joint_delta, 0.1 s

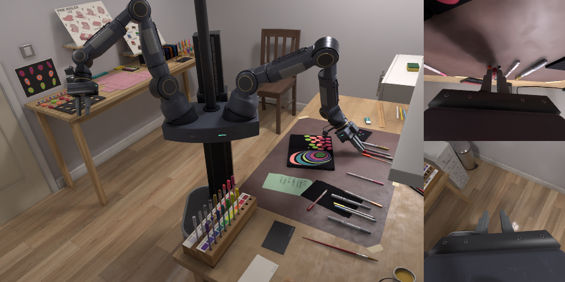R joints 46 -13 -11 113 27 48 -79, 313 -479 348, 61 2 -80, 3 -100 0, 24. L joints 61 48 -32 108 -39 -48 -151, 180 682 29, 39 59 -71, -83 56 0, 10. Torso joints 538. Base. Camera 1366 161 820, -85 -11 -51, -7 99 -10

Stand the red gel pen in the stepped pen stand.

R500500500500500500500500 L491464492517478514511490 B500500500
